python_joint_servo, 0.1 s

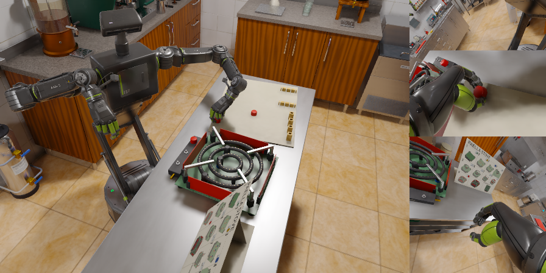R joints 129 67 -96 115 89 -86 48, 440 -283 1167, 0 0 -100, 100 0 0, 24, tips 15 28 125, 23 66 125, 6 66 125, -10 40 66, -22 39 59. L joints 78 73 -83 98 122 -78 -80, 391 313 929, 0 0 -100, 16 99 0, 26, tips 15 -25 124, 24 -65 125, 6 -66 125, -10 -40 60, -21 -40 55. Torso joints 409. Base. Camera 1362 -597 1948, -58 49 -65, 63 78 3
right.servo_j([2.249, 1.164, -1.679, 2.009, 1.546, -1.493, 0.846])
right.gripper.move(0.024)
right.move_thumb(0.015, 0.028, 0.125)
right.move_index(0.023, 0.066, 0.125)
right.move_middle(0.006, 0.066, 0.125)
right.move_ring(-0.010, 0.040, 0.066)
right.move_little(-0.022, 0.039, 0.059)
left.servo_j([1.364, 1.278, -1.449, 1.713, 2.132, -1.356, -1.389])
left.gripper.move(0.026)
left.move_thumb(0.015, -0.025, 0.124)
left.move_index(0.024, -0.065, 0.125)
left.move_middle(0.006, -0.066, 0.125)
left.move_ring(-0.010, -0.040, 0.060)
left.move_little(-0.021, -0.040, 0.055)
torso.move(0.409)
base.move(0.000, 0.000, 0.000)

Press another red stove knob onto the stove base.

right.move_thumb(0.014, 0.027, 0.125)
right.move_little(-0.021, 0.039, 0.059)
left.servo_j([1.374, 1.280, -1.440, 1.717, 2.136, -1.371, -1.377])
left.gripper.move(0.011)
left.move_thumb(0.017, -0.048, 0.117)
left.move_index(0.022, -0.054, 0.122)
left.move_middle(0.006, -0.054, 0.121)
left.move_ring(-0.010, -0.041, 0.058)
left.move_little(-0.021, -0.041, 0.053)
